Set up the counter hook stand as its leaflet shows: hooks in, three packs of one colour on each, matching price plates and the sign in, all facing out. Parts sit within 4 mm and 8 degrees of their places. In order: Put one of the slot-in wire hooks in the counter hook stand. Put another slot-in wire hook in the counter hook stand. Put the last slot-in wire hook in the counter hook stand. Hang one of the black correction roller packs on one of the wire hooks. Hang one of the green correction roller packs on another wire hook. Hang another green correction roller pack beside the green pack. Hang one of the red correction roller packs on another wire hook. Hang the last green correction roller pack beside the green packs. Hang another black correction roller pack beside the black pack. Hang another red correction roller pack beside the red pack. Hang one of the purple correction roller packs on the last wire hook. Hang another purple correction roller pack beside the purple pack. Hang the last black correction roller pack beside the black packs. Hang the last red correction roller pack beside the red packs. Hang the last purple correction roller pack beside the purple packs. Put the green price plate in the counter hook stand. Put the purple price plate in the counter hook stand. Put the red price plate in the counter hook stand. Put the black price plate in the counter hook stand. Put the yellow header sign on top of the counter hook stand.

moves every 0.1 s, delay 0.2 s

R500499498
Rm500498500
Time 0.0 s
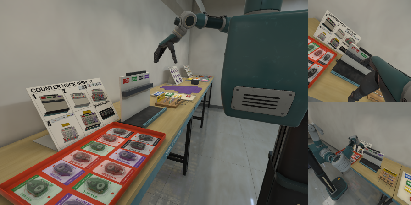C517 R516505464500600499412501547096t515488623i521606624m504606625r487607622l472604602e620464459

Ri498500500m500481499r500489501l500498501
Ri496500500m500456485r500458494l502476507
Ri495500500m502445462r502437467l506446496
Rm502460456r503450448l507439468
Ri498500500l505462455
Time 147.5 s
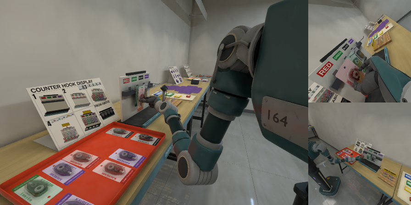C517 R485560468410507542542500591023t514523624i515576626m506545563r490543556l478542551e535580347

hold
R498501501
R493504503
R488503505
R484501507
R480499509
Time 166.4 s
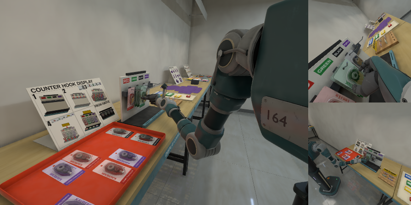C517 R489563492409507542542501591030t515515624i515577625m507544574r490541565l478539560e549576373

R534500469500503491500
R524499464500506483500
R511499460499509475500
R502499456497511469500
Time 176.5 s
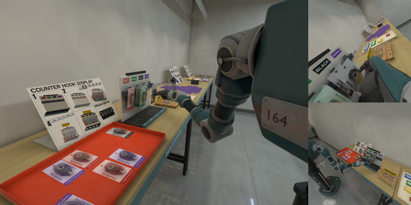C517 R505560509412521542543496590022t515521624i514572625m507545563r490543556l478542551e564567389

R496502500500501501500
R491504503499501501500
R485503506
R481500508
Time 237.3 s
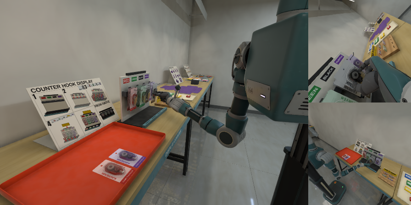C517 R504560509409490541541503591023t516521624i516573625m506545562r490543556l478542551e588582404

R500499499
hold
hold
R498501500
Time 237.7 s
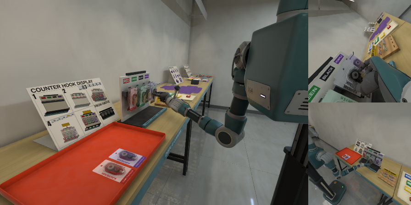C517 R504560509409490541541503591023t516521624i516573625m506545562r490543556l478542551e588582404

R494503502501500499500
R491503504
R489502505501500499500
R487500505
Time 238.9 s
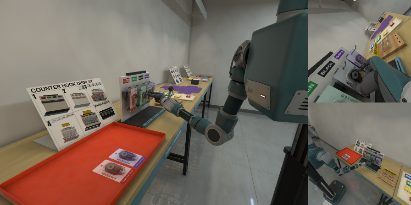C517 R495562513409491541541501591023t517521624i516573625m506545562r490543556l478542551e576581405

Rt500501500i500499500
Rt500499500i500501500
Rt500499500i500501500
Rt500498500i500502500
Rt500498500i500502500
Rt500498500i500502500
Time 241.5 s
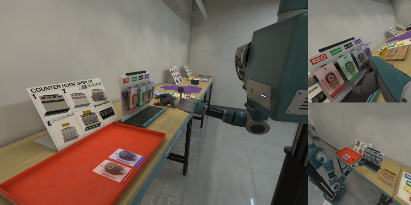C517 R503566472407536510497465594033t515514624i515579625m506543574r490541566l478539560e629565425

R482502450517474479500e496449566
R482501450517473480500
R481502450517472480500
R480502449517472480500
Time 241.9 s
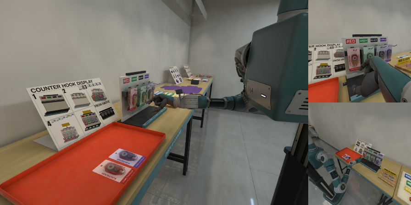C517 R498569450422563493454452575033t515514624i515579625m506543574r490541566l478539560e627546451

R481504450516472482500
R482504451515472483500e454476527
R482504451515472485500e458499511
R480504449514471486500e457517501
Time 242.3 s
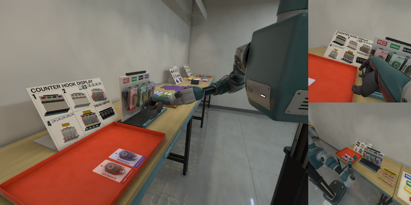C517 R493572430446583485419455538033t515514624i515579625m506543574r490541566l478539560e608530469

R479505447513469488500e452520497
R477505445511468489500e446518495
R476505445511467490500e440513493
R475505445510466491500
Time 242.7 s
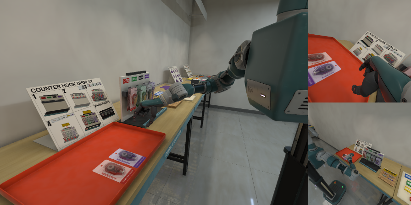C517 R487575410469594486406468492033t515514624i515579625m506543574r490541566l478539560e589537467

R475506446509465492500
R475505446508465493500
R476505446507466494500
R478505448507468494500
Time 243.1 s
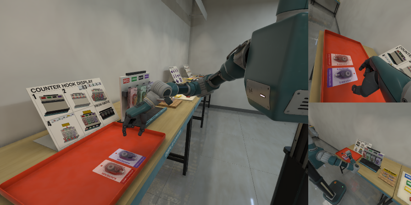C517 R478579389487599490418484446033t515514624i515579625m506543574r490541566l478539560e562541460

R481506454506471494500
R485508463505477496500
R490511474503484497500
R495515485502491499500
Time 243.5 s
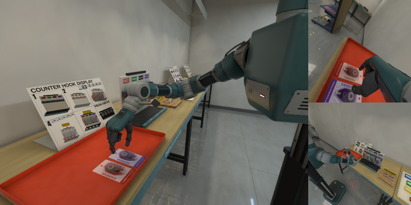C517 R470582369499600497448497415033t515514624i515579625m506543574r490541566l478539560e540541446

R498515493
R500509498
R500502499500500500500
hold
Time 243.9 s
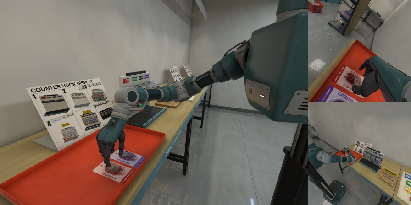C517 R468587364500600500458500409033t515514624i515579625m506543574r490541566l478539560e537543441

hold
hold
R501505499
R501512499
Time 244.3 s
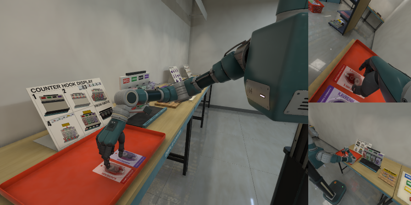C517 R468588364500600500458500409033t515514624i515579625m506543574r490541566l478539560e537543441

R501516498
R500515498
R501514498
R501512499
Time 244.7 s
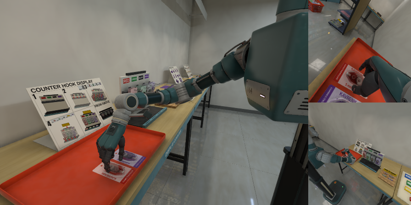C517 R468593364500600500458500409033t515514624i515579625m506543574r490541566l478539560e538545440

R501507499
hold
hold
Rt500503500i500497500
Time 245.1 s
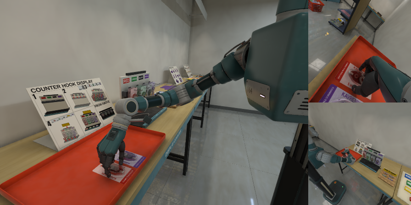C517 R468596364500600500458500409033t515514624i515579625m506543574r490541566l478539560e538546439

Rt500505500i500495500
Rt500505500i500495500
Rt500505500i500495500
Rt500504500i500495500
Rt500502500i500496500
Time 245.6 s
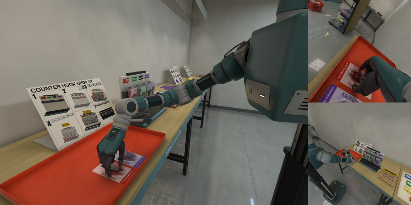C517 R468596364500600500458500409026t515518624i515575626m506543574r490541566l478539560e538546439

Rt501510498i502489498m500500498r500500498l501501498
Rt501518496i502482495m500500497r500500497
Rt501520496i502480495m500500497l501500497
Rt501521495i502480495m500500497r500500497l501500497
Rm500500497r500500497
Rm500500497r500500497l500500498
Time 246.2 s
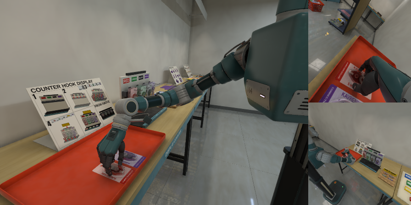C517 R468596364500600500458500409023t515519624i515572625m506543571r490541563l479539557e538546439

Rt502521495i503480495m500500497r500500497l500500498
R501498499
R501490499m500500497r500501497l500501498
R501480500
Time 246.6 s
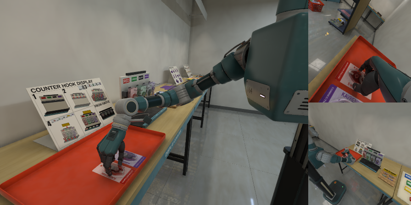C517 R468596364500600500458500409023t515520624i515572625m506543567r490540559l479539554e538546440

R503472503499503502500
R507470509498507505500m500501498r500501499l500501499
R513475519497514511500
R519481526496520516500
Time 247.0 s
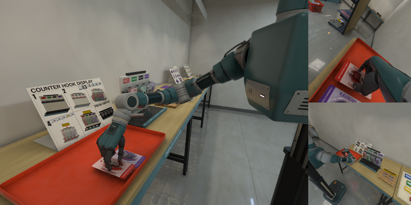C517 R469588365499600499455498411023t515520624i515572625m506543565r490541557l479540552e540543444

R524483532495525520500m500501499r499501499l500501499
R526483533494527522500
R526483533494528522500
R524484531494527522500
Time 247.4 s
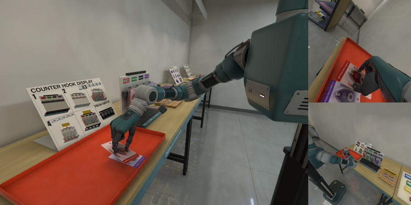C517 R475579377475597496434479428024t515520624i515572625m506545563r490542556l478542551e563545457

R523485530494527522500
R524485531494528523500
R525485532495529523500
R525485535496529523500
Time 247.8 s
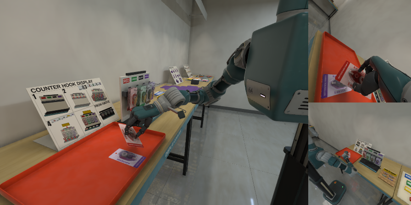C517 R484572390446584500423451459024t515520624i515572625m506545563r490543556l478542551e591555455

R522487541502527522500
R518489547510525521500
R512493551520520518500
R507497552528514513500
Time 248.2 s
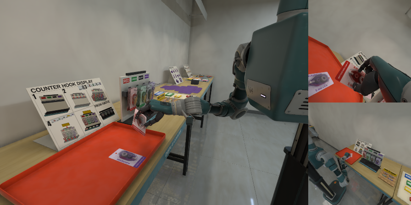C517 R491564406426564522433426489024t515520624i515572625m506545563r490543556l478542551e618566433

R504500549533507507500e515501481
R504502546534501502500
R505502544535495498500
R507501543536492495500
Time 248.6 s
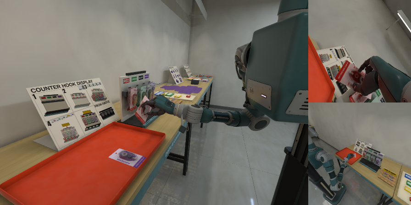C517 R493561427422535552445423469024t515520624i515572625m506545563r490543556l478542551e626567424

R507500542538490493500
R506500541538490493500
R506500539536490493500
R505500536533490494500
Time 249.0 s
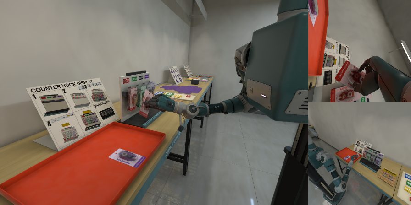C517 R495562446417511554447453429024t515520624i515572625m506545563r490543556l478542551e627543454

R501500531527492495500
R497499526521494496500
R492499519513497498500
R488499513506499499500
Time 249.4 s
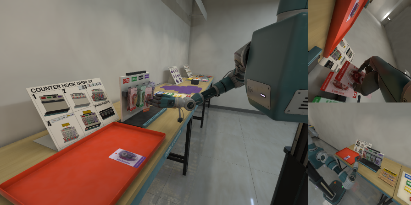C517 R496562461410495544456491411024t515520624i515572625m506545563r490543556l478542551e619520469

R491499506
hold
R501500499
Rt503521495
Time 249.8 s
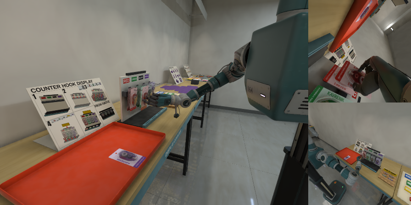C517 R492562466409493542458499409024t515520624i515572625m506545563r490543556l478542551e615518470

hold
hold
hold
R496501501
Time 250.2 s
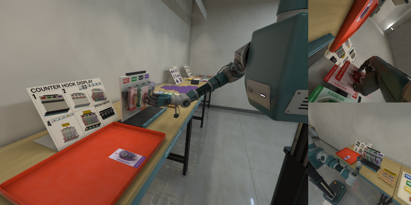C517 R492562466410493542458499409024t516520624i515572625m506545563r490543556l478542551e615519470

R491504503501500500500
R490504504
R492503503
R494503502
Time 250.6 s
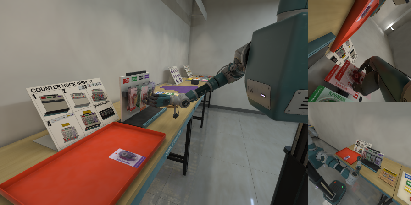C517 R490563467410492542458500409024t516520624i515572625m506545563r490543556l478542551e613521470

R495503502
R497501501
hold
hold
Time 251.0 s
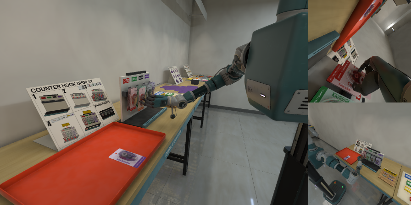C517 R487565468410492542458500409024t516520624i515572625m506545563r490543556l478542551e611523470

hold
R498502500501500500500
R494504502502500499500
R491503504
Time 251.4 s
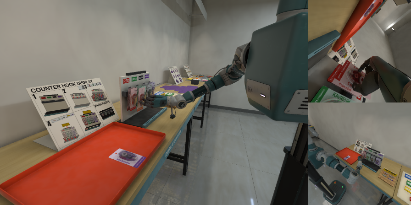C517 R487565469410492542458500409024t516520624i515572625m506545563r490543556l478542551e611523470

R489500505
R487499506
R487499506t500520495
R490501504
